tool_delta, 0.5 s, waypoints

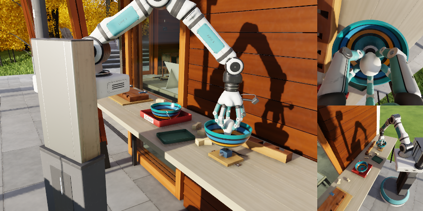R 304 381 1025, 0 100 0, -99 0 -13, 53, tips 0 -34 147, 33 -10 147, 21 28 147, -20 28 147, -33 -10 147. Base. Camera 547, 0 28 96, 100 -1 0

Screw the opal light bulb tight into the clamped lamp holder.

R499500500499500409510t500496500i504498500m503503500r497505500l495498500 B500500500
